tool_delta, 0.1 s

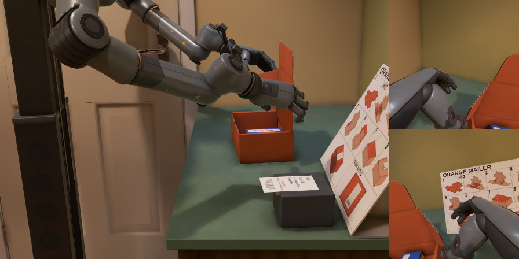R 208 369 1307, 23 68 70, 95 -2 -30, 63, tips 17 7 124, 27 86 125, 6 86 125, -16 87 121. L 197 366 1662, 30 68 -67, -92 2 -40, 63, tips 17 -7 124, 27 -86 125, 6 -86 125, -16 -86 121. Base. Camera 544, -1 31 95, 100 4 0

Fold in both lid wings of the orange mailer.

R495518501513506488500t500500500i500500500m500501500r500501500 L495481501485507515500t500501500i500500500m500500500r500501500 B500500500
